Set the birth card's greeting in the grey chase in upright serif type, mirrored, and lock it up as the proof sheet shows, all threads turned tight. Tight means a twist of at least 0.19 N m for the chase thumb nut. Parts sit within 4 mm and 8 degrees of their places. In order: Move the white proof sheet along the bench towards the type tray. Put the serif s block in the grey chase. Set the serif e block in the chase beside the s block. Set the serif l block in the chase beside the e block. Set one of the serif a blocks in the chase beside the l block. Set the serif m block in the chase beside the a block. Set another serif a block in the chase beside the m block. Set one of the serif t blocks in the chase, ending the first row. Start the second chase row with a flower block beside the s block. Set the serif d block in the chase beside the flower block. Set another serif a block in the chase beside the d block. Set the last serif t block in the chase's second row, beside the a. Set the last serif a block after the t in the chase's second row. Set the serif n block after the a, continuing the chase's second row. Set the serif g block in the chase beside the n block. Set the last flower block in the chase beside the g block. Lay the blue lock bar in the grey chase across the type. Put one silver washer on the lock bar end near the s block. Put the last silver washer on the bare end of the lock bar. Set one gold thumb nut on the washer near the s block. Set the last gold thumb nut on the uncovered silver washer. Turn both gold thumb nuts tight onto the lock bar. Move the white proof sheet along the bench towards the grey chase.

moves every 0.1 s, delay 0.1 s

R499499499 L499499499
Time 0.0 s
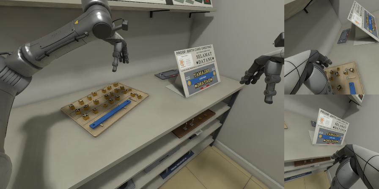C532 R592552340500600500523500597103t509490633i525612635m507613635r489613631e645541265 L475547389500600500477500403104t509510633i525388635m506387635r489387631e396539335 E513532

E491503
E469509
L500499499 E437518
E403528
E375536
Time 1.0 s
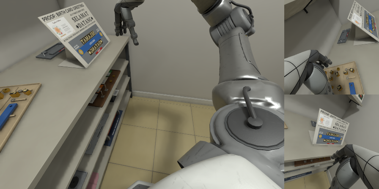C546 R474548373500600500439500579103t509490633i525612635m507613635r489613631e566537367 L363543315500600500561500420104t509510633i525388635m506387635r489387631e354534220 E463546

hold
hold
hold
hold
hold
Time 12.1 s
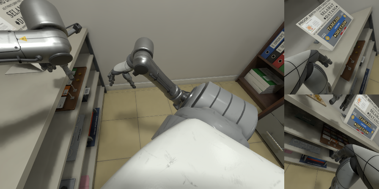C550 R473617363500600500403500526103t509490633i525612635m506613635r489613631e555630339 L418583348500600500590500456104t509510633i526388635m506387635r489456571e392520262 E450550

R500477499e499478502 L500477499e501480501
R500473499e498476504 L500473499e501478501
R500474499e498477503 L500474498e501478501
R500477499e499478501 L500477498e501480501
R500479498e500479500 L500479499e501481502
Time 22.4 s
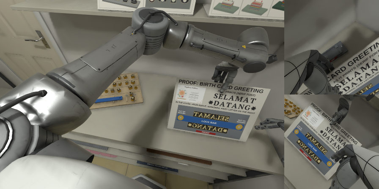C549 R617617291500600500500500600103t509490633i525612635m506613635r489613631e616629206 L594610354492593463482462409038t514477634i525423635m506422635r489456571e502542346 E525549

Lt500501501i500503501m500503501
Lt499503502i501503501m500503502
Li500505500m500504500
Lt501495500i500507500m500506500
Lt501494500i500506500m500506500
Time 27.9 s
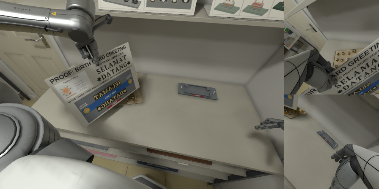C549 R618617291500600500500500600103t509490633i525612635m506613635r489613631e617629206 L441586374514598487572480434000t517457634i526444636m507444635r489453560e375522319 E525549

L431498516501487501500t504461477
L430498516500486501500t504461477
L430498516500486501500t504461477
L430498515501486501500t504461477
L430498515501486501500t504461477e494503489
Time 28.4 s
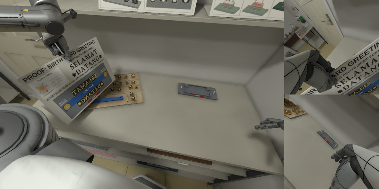C549 R618617291500600500500500600103t509490633i525612635m506613635r489613631e617629206 L405586383517598490586480454000t517457633i526444636m507444635r489453560e366522303 E525549

L431498515501486501500t504461477
L434497516501487501500t503461477
L436498514501488501500t503461477
L443503512501489501500t503461478
L452513510501490502500t503461478
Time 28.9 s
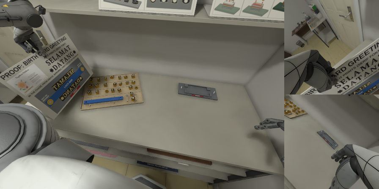C549 R618618291500600500500500600103t509490633i525612635m506613635r489613631e617629206 L369587392519598494595480476000t517457633i526445636m507444635r489453560e365523300 E525549

L466525507501493502500t503461478
L483535503501496501500t503461477
L488534501501499499500t503461477
L480525502500500495500t503461478
L473516503500500492500t503461478
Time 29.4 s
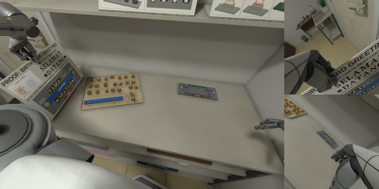C549 R618618291500600500500500600103t509490633i525612635m506613635r489613631e617629206 L353601395520598496597480486000t517457633i526445636m507444635r489453560e367525305 E525549

L473511503500500492500t503461478
L476509502500500493500t503461478
L481508502500500494500t503461478
L486506501500500496500t503461478
L490504501500500497500t503461478
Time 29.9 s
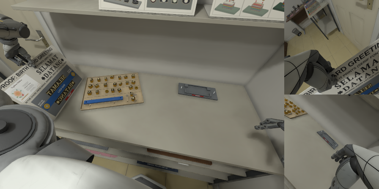C549 R618618291500600500500500600103t509490633i525612635m506613635r489613631e617629206 L340608397534594495593466486000t517457634i526445636m507444635r489453560e369527312 E525549

L494502500t503461478
Lt503461478
L500498499500500500500t503461478
Lt503461478
Lt503461478
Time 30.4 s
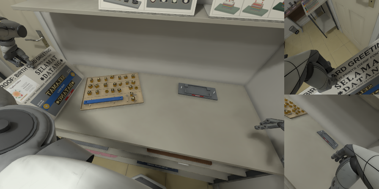C549 R618618291500600500500500600103t509490633i525612635m506613635r489613631e617629206 L337610398537593495592462486000t517457634i526445636m507444635r489453560e370529314 E525549

Lt503461478
L500499498t501479491i497512495m499510494
Lt500501500i500501500m500501500
Li500499500m500499500
hold
Lt500499500i499499500m500499500
Lt500500499i499499500m500499500
Lt499503499i500495499m500495499
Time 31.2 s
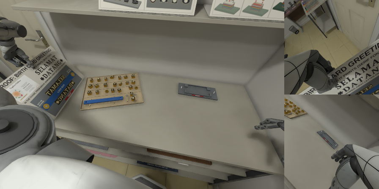C549 R618618291500600500500500600103t509490633i525612635m506613635r489613631e617629206 L337610398537593495592462486001t517460634i526443636m507442635r489453560e370529314 E525549

Lt499508500i500489500m500491500r500502505
Lt498512501i500487500m500488501
Lt498511501i500488500m500488501r500501506
Li500492500r500501506
Lt500502500r500501505
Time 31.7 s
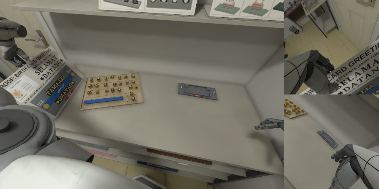C549 R618618291500600500500500600103t509490633i525612635m506613635r489613631e617629206 L337610398537593495592462486025t515471634i526430635m507430635r489455565e370529314 E525549

Lr500501504
hold
hold
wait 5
L498494499
L495488499
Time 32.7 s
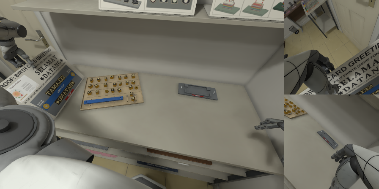C549 R618618291500600500500500600103t509490633i525612635m506613635r489613631e617629206 L337610398537593494592462486031t515473634i526425636m507426635r489456571e370529314 E525549

L493478499500500501500
L494469500500500504500
L503465498501500508500
L519467495502500514500
L531469494503500517500
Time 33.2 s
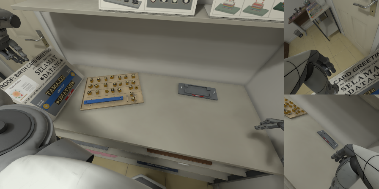C549 R618618291500600500500500600103t509490633i525612635m506613635r489613631e617629205 L336597398529596495595470486031t515473634i526425636m507426635r489456571e369526311 E525549

L535472494503500518500
L531476495502500516500
L524482496501500512500
L516489498501501507500
L508495498
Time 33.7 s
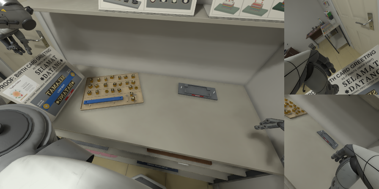C549 R618618292500600500500500600103t509490633i525612635m506613635r489613631e617629206 L349585396501600500599499486031t515473634i526425636m507426635r489456571e366523303 E525549

L503498498500500501500
hold
hold
Lt500501500i500498500m499500500
Lt498509501i498489502m499509494
Lt496522502i496476502m498521476
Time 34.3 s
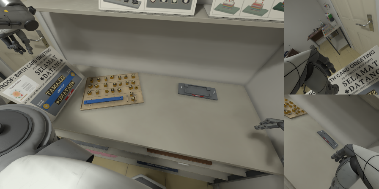C549 R618618291500600500500500600103t509490633i525612635m506613635r489613631e617629206 L350584396500600500599500486032t515473634i526424636m507426635r489456571e366523303 E525549

Lt495531500i495471500m499526457
Lt496528497i494475496m501516456
Li494486497m501505475
Lm501502490
Lm500500495
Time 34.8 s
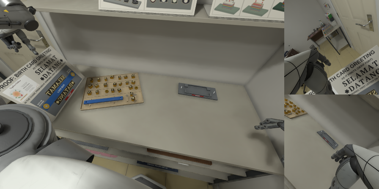C549 R618618291500600500500500600103t509490633i525612635m506613635r489613631e617629206 L350584396500600500599500486072t509509633i518389634m506453585r489456571e366523303 E525549

hold
hold
L502498499500501500500
L504499500499503500500
L507499502498505501500
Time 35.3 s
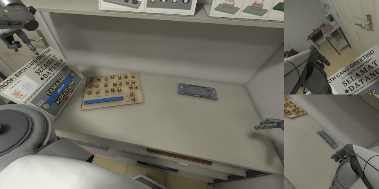C549 R618618291500600500500500600103t509490633i525612635m506613635r489613631e617629206 L351584396500600500599500485073t509510633i517388634m506453580r489456571e366523303 E525549

L511499504497508502500
L515500506497510502500
L518501507496512503500
L521502508495515503500
L524504508494517503500
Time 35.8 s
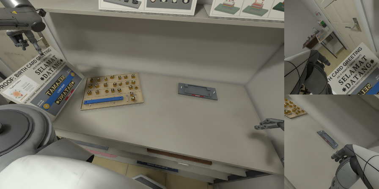C549 R618618291500600500500500600103t509490633i525612635m506613635r489613631e617629206 L357585400495600494594503467073t509510633i516388634m506453580r489456571e367524305 E525549

L527506508493519504500
L530508508493521504500
L534511508492523504500e504507513
L535513506491524504500e504510513
L536517504490526504500e503514513
